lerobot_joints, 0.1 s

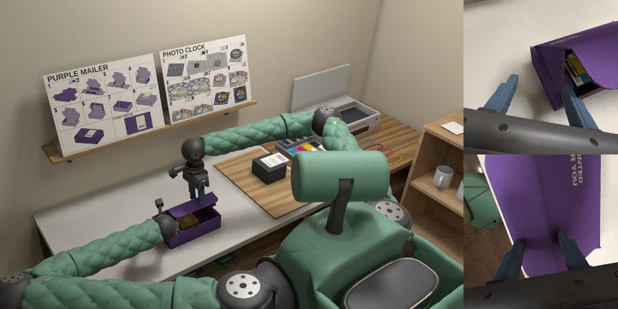R joints 95 32 -99 104 98 -84 -19, 721 -31 167, -12 0 -99, 99 1 -12, 50. L joints 85 53 -104 129 26 -55 64, 717 129 112, 70 -30 -64, -51 -85 -16, 65. Torso joints 710. Base. Camera -457 705 1285, 67 -50 -55, -58 -81 4
{"right_j1.pos": 95.0, "right_j2.pos": 31.5, "right_j3.pos": -99.4, "right_j4.pos": 104.3, "right_j5.pos": 98.4, "right_j6.pos": -84.2, "right_j7.pos": -19.1, "right_grip.pos": 45, "left_j1.pos": 84.6, "left_j2.pos": 53.3, "left_j3.pos": -104.3, "left_j4.pos": 128.7, "left_j5.pos": 25.7, "left_j6.pos": -55.0, "left_j7.pos": 63.7, "left_grip.pos": 59, "t1.pos": 710.3, "forward.pos": 0.0, "left.pos": 0.0, "turn_left.pos": 0.0}

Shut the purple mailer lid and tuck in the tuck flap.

{"right_j1.pos": 95.6, "right_j2.pos": 31.5, "right_j3.pos": -99.7, "right_j4.pos": 104.3, "right_j5.pos": 99.0, "right_j6.pos": -84.1, "right_j7.pos": -19.2, "right_grip.pos": 45, "left_j1.pos": 94.2, "left_j2.pos": 52.1, "left_j3.pos": -111.5, "left_j4.pos": 123.8, "left_j5.pos": 47.4, "left_j6.pos": -44.4, "left_j7.pos": 40.5, "left_grip.pos": 73, "t1.pos": 705.2, "forward.pos": -0.1, "left.pos": 0.0, "turn_left.pos": 0.0}
